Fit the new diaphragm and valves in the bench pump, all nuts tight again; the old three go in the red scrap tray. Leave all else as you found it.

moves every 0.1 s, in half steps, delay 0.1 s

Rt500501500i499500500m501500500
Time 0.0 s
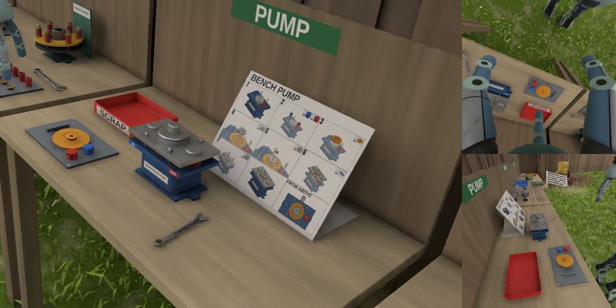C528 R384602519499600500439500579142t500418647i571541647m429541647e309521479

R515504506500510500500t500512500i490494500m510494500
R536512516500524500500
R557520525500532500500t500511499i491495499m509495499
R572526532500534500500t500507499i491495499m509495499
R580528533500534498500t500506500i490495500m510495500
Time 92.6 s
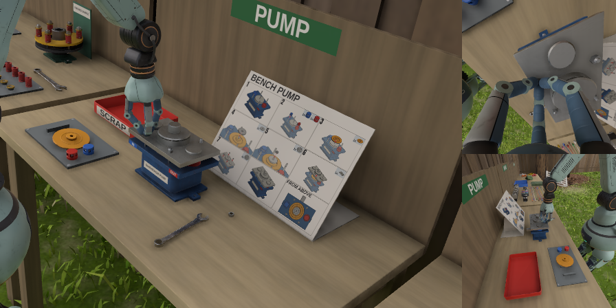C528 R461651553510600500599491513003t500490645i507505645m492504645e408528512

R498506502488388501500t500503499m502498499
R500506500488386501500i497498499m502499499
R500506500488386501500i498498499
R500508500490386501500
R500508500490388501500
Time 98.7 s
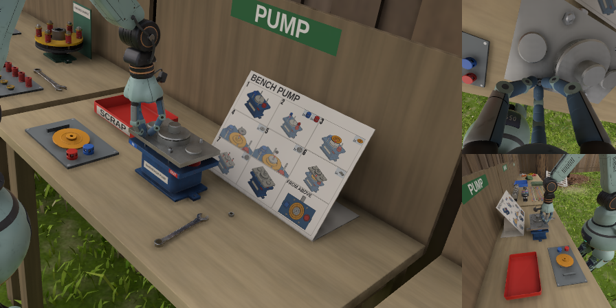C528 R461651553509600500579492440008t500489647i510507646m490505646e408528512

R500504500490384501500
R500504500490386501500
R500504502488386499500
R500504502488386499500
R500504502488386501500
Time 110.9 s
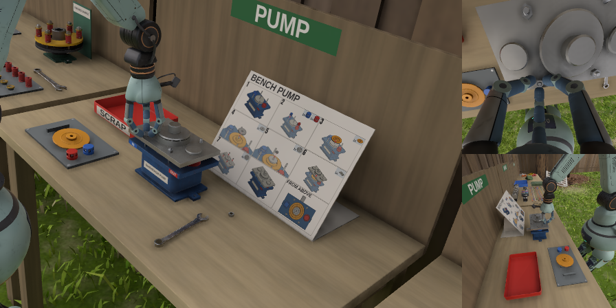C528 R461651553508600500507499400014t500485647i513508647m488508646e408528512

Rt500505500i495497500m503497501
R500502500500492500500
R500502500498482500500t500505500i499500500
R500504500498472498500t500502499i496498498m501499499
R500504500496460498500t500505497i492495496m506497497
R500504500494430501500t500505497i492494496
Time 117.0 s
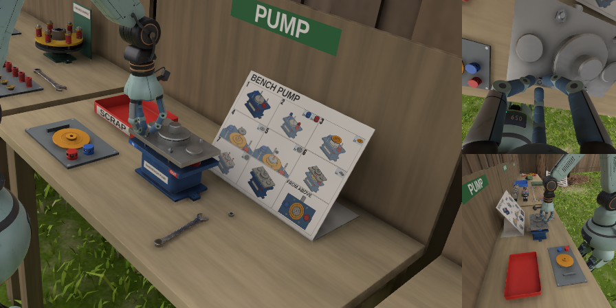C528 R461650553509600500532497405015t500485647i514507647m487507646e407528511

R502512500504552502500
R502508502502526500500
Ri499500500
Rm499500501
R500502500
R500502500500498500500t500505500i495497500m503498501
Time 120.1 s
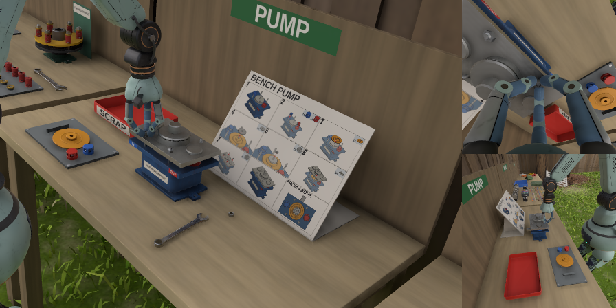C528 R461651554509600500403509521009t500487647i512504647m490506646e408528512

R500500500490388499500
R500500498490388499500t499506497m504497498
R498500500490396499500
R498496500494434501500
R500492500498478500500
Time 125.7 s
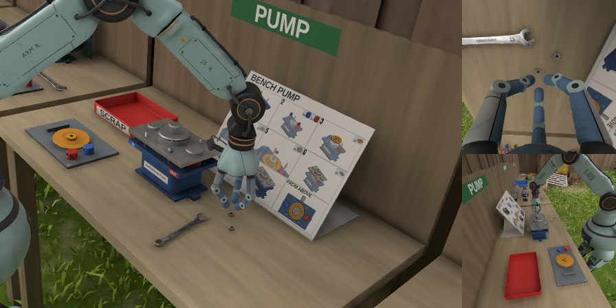C528 R519663509500600498598500518017t500484647i515508647m486508646e447550502

R470414548498576500500
R463426563500576500500
R458436572500578498500
R453448578498578498500
R448458583498578498500
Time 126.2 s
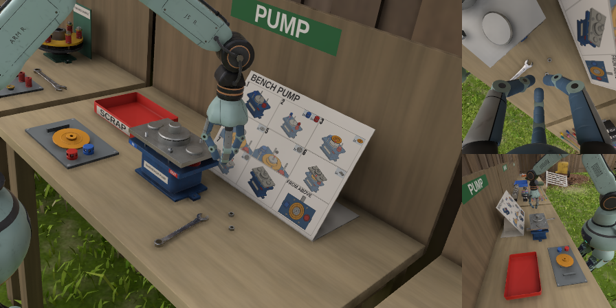C528 R507642528500600496582497443016t500484647i514508647m486508646e434540507

R446470587500576498500
R446478589500578496500
R447486591500578496500
R445492591500576496500
R445498591500576496500
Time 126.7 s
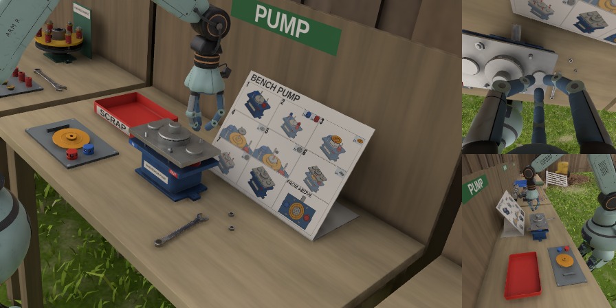C528 R492638552501600493524493403016t500484647i514508647m486508646e424537515

R446504589500578496500
R450518585500578496500
R455532578500576496500
R470542554500576496500
R483546528499572494500
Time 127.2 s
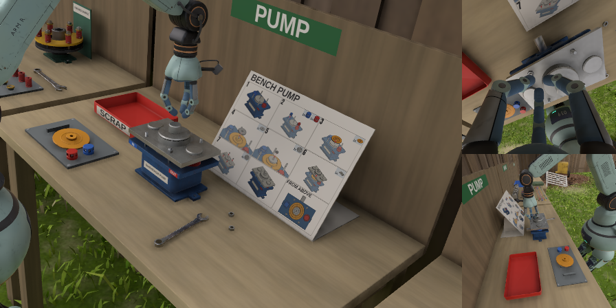C528 R480645571500600491455492411016t500484647i514508647m486508646e423540525

R493540509500546496500
R498530500
R500522498
R502516498502500500500
hold
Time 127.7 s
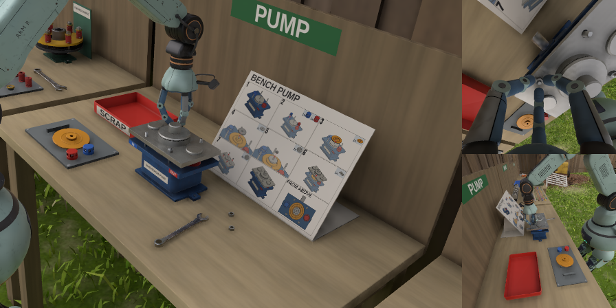C528 R480651571500600491443493418016t500484647i514508647m486508646e425542527

hold
R500502498500498500500t500506500i495498500m503498501
R500502500500496500500
R500502500500492502500t500501500i495497500m504498501
R498504498498486502500i500499499m505498500
R498504498498476502500t500504498i497498498m502499499
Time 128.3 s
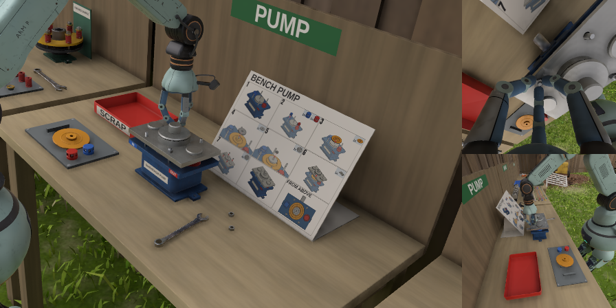C528 R480651571500600492447493416012t500485648i511507648m488506647e425542527

R498504498498462504500t500511496i491495495m507498496
R500504498499432506500t500516493i485491491m513494492
R498504498499402508500t500518491i482489489m517491489
R494504499499388510500t500517492i487491492m515492491
R492506497497394510500t500519490i488492492m517491490
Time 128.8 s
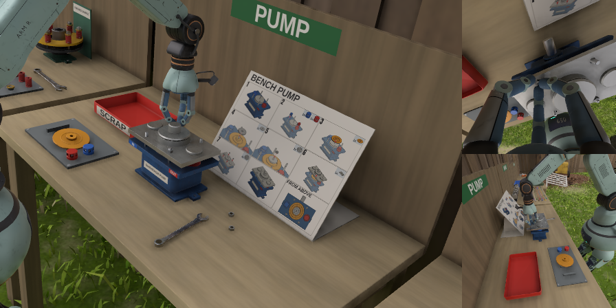C528 R481651571501600492503492400008t500484649i504504644m488505646e425542527

R485508494497432508500t500520490i492494494
R492508497498472504500t500512494
Rt500511494
hold
R494508499500494502500t500510495i490496495m513493492
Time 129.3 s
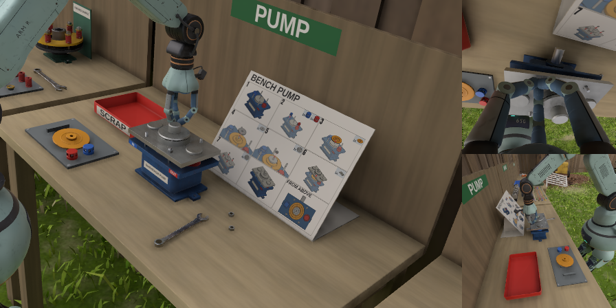C528 R480651571501600491543492410000t500492646i505502643m491504646e424542527

R494508499500472504500t500508496i492497497m511495494
R496508497499446506500t500506497i494498498m509496495
R496508497497418508500t500504498i497499499m507497496
R496508498497396510500t500501499m505498497
R496510498499388510500i497499499
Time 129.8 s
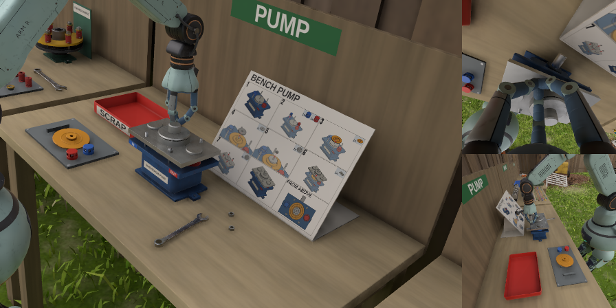C528 R480651571500600491585495447000t500493645i505503643m491504646e424542527

R498510498499386510500
R498510498497386510500t500501500i498497500
R498508498497388510500t500500501i500497500m505500498
R500508498499388512500m506500498
R500508498499386512500t500501500i501497501
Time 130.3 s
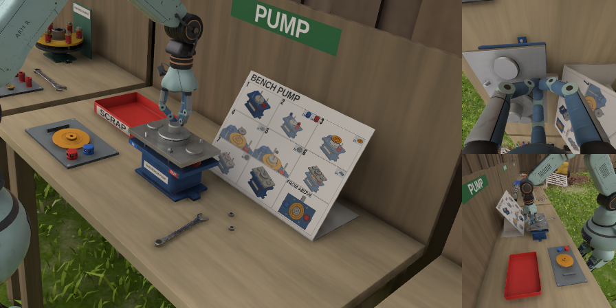C528 R480651571500600492593503538000t500493645i504504643m490504646e424542527

R500508498499386510500
R500510498499386508500
R500510498497386510500
R498510498497388510500
R500510498499388510500i502496500
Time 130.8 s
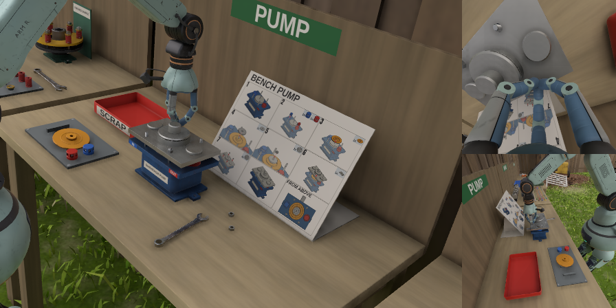C528 R480650571500600492504508600000t500492646i504503644m491504646e424542527

R500510498499386510500
R500510500497386510500
R500510500497386510500
R500510500499386510500m504501499
R500510500499388510500
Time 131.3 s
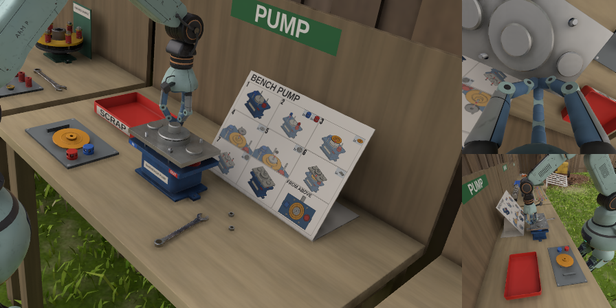C528 R480650571500600492421505561000t500492646i506501644m492504645e424542527

R498510498499388510500
R500510498499386510500i497501500m503499499
R500510500499386510500
R500510500499394508500
R498510500499432506500
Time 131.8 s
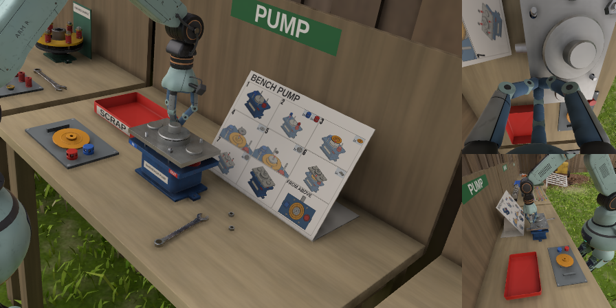C528 R480650571500600492407497463000t500493645i506503644m492504645e424542527

hold
hold
hold
R498504500500506500500t500500499i499499500m502499499
R498498500500518500500t500497500i503501501m499501500
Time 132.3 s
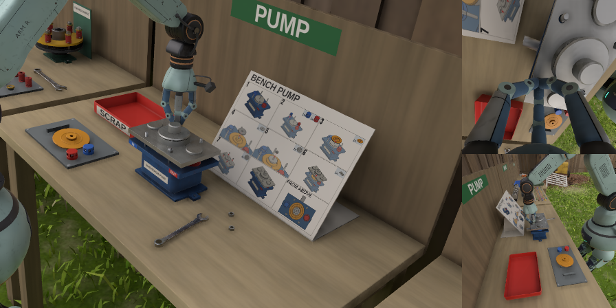C528 R480650571500600492416496446000t500493645i506504644m492504645e424542527

R498496502500554496500t500494501i506504502m496503501
R500496502499590492500t500493501i507504502m495504501
R500496500501608490500t500495501
R500496500501612490500i503502501
R500498500501612492500
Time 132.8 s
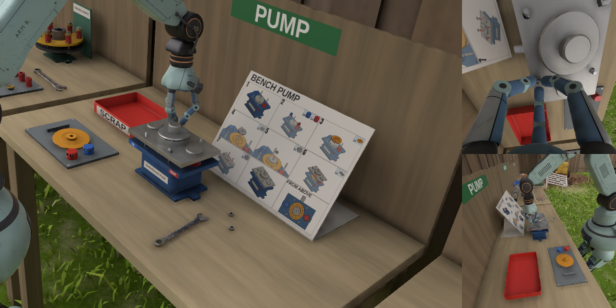C528 R480649571500600491403502523014t500485646i513507646m487508646e424541526

R500500500501612492500
R500500500501612492500
R500500500501612490500
R500500500501610490500
R500500500501612492500
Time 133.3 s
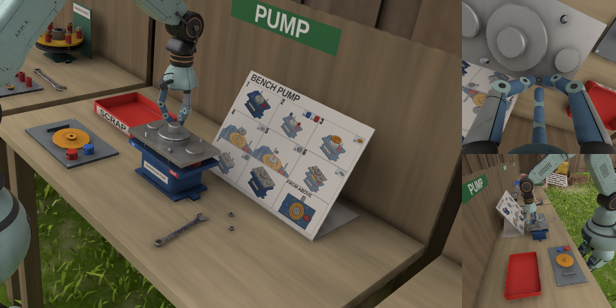C528 R480649571500600492471508595014t500485646i513508647m487508646e424541526

R500500500501612492500
R500502500499610492500
R500500500501612490500
R500500500501612490500
R500500500501612492500
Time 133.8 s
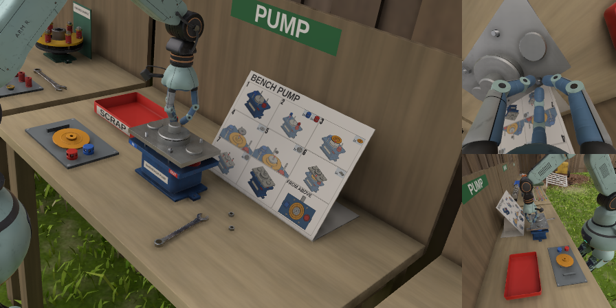C528 R480649571500600491569506573014t500485646i513508647m487508646e424541526

R500502500501612492500
R500500500501612490500
R500500500501610490500
R500500500501610490500
R500502500501612492500
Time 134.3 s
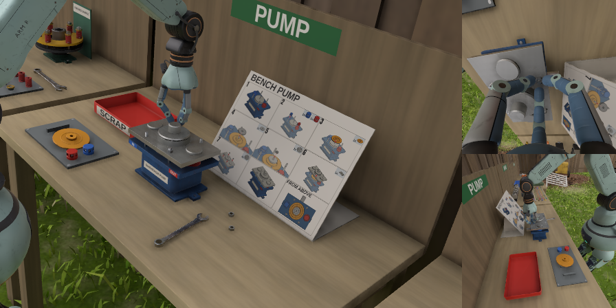C528 R480649571500600491597498477014t500485646i513508647m487508646e424541526

R500502500501612492500
R500504498501612490500
R500504498501612490500
R500504500501604492500
R500508500499582494500
